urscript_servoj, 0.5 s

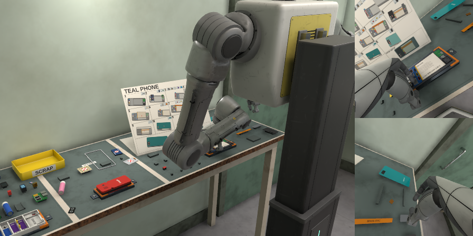R joints 2 77 -52 120 4 -58 103, 446 -468 97, 0 0 -100, 88 -48 0, 9, tips 17 32 122, 18 69 124, 7 47 80, -11 44 71. L joints 17 6 -78 101 -10 -94 80, 363 -98 28, -17 1 -99, -99 4 17, 13, tips 16 -30 123, 18 -72 124, 7 -47 80, -11 -43 71. Torso joints 899. Base. Camera -518 901 697, 69 -62 -37, -66 -75 2
servoj([0.0412, 1.3459, -0.9111, 2.0969, 0.0646, -1.0174, 1.7914]) # right
rq_move(232) # right
set_thumb([0.017, 0.032, 0.122]) # right
set_index([0.018, 0.069, 0.124]) # right
set_middle([0.007, 0.047, 0.080]) # right
set_ring([-0.011, 0.044, 0.071]) # right
servoj([0.3043, 0.1057, -1.3586, 1.7693, -0.1658, -1.6368, 1.4006]) # left
rq_move(223) # left
set_thumb([0.016, -0.030, 0.123]) # left
set_index([0.018, -0.072, 0.124]) # left
set_middle([0.007, -0.047, 0.080]) # left
set_ring([-0.011, -0.043, 0.071]) # left
set_torso([0.899])
set_base([0.000, 0.000, 0.0000])

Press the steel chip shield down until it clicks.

servoj([0.0414, 1.3460, -0.9110, 2.0962, 0.0651, -1.0163, 1.7912]) # right
rq_move(231) # right
set_thumb([0.017, 0.032, 0.123]) # right
set_ring([-0.011, 0.043, 0.071]) # right
servoj([0.2981, 0.1032, -1.3604, 1.7435, -0.1714, -1.6161, 1.4111]) # left
rq_move(224) # left
set_thumb([0.017, -0.030, 0.123]) # left
set_middle([0.007, -0.047, 0.079]) # left
set_ring([-0.011, -0.044, 0.071]) # left
set_base([0.000, 0.000, -0.0002])
